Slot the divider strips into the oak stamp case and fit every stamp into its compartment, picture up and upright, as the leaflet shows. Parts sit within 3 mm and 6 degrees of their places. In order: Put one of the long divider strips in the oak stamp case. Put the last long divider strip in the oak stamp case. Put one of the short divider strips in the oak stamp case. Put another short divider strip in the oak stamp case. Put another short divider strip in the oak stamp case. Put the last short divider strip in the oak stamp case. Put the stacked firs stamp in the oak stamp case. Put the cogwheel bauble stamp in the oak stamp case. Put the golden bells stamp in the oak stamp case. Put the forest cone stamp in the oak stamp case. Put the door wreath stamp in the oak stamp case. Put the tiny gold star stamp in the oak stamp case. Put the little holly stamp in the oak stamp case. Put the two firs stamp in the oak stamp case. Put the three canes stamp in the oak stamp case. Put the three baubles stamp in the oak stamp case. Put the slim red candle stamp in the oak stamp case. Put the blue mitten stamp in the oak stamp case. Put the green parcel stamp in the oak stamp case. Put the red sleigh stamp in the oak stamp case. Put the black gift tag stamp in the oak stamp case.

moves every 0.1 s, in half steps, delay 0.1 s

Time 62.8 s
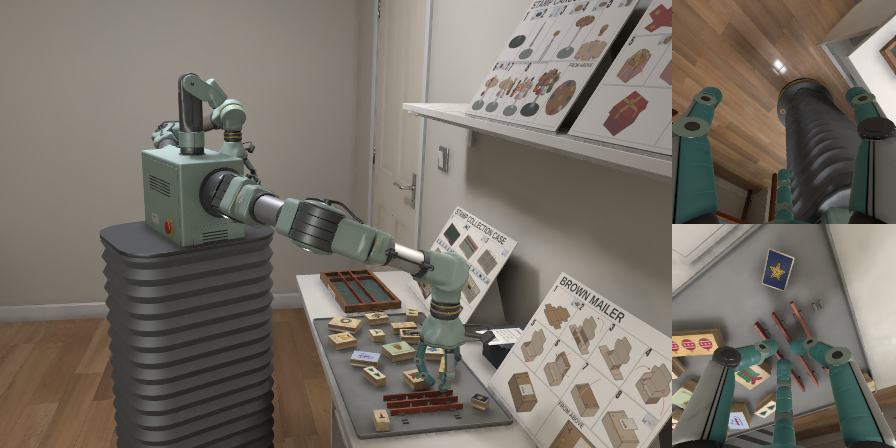C514 R563653535500600500425500434018t500483647i515508647m485509647e499567525 L421592750500600499600500492142t500582647i571459647m429459647e360558776

hold
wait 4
R497496503
R496496506
hold
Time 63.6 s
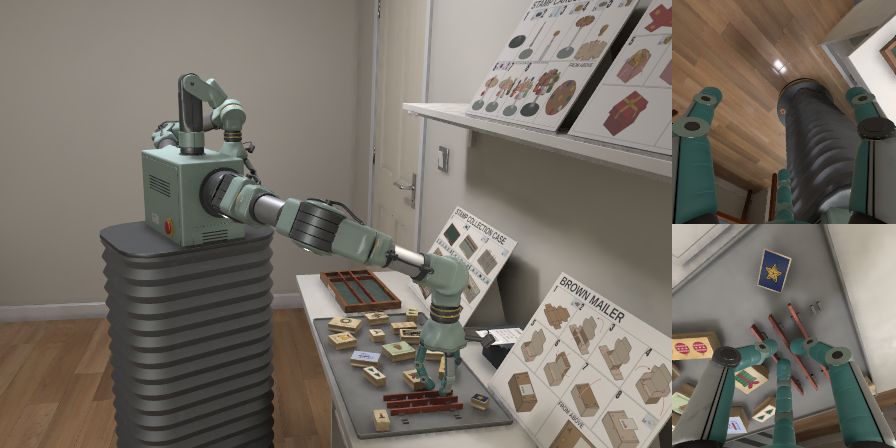C514 R563654535500600500425500434018t500483647i515508647m485509647e499568525 L421592750500600500600500492142t500582647i571459647m429459647e360558776

hold
hold
R498504501
R498514501
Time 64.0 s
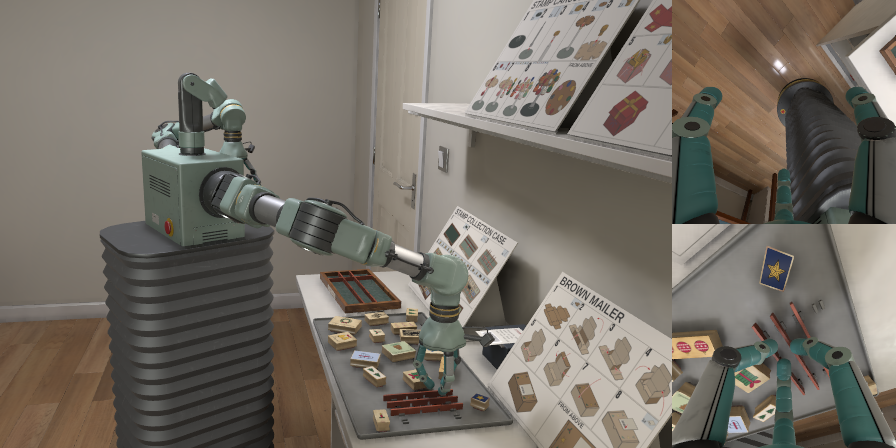C514 R563654535500600500425500434018t500483647i515508647m485509647e499568525 L421592750500600499600500492142t500582647i571459647m429459647e360558776

R498524501
R498528501
R498528501
R498524501
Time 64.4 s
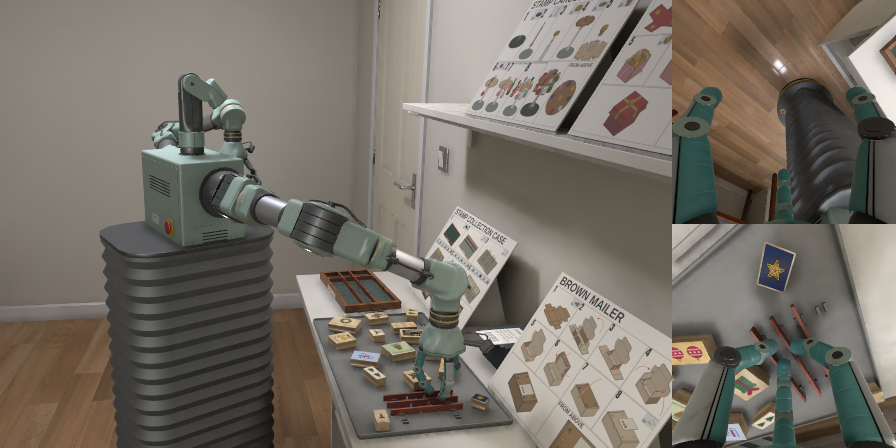C514 R563658535500600500425500434018t500483647i515508647m485509647e500569525 L421592750500600499600500492142t500582647i571459647m429459647e360558776

R498516501
hold
hold
hold
